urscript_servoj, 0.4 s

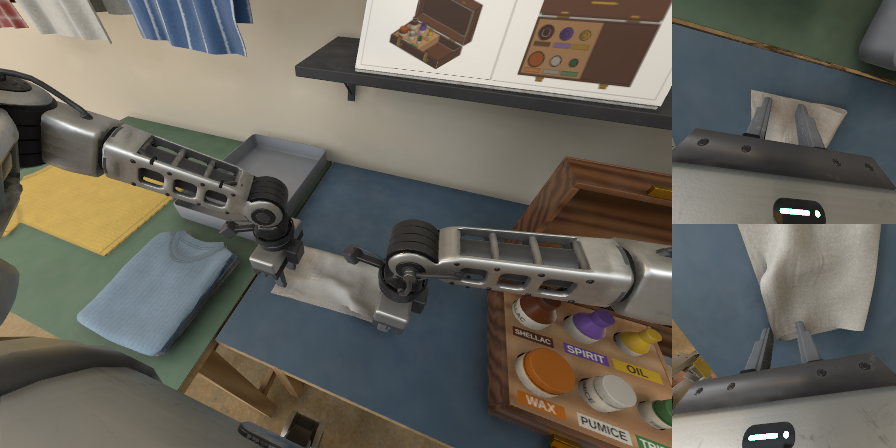R joints 73 15 -101 105 -110 79 3, 333 6 21, 0 2 -100, 100 0 0, 32. L joints 90 53 -123 117 73 -61 -22, 353 227 14, 1 0 -100, 100 0 1, 34. Torso joints 424. Base. Head 20 48. Camera 114 27 495, 63 23 -74, 34 -94 0
servoj([1.2738, 0.2614, -1.7660, 1.8259, -1.9274, 1.3707, 0.0597]) # right
rq_move(181) # right
servoj([1.5725, 0.9313, -2.1451, 2.0454, 1.2782, -1.0673, -0.3768]) # left
rq_move(177) # left
set_torso([0.424])
set_base([0.000, 0.000, 0.0000])
set_head([0.3493, 0.8362])

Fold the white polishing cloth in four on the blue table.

servoj([1.2709, 0.2612, -1.7693, 1.8343, -1.9331, 1.3711, 0.0686]) # right
servoj([1.5668, 0.9351, -2.1486, 2.0547, 1.2659, -1.0653, -0.3669]) # left
set_base([0.000, 0.000, -0.0003])
